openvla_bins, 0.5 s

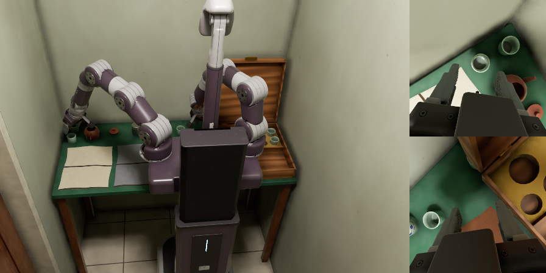R -5 -67 1941, 14 43 89, 91 31 -29, 60. L -652 -44 1864, -44 48 76, 56 -51 65, 63. Base. Camera 1350, 6 -75 -66

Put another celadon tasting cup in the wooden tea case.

58 122 156 131 93 100 163 128 128 128 128 128 128 171 128 128 128
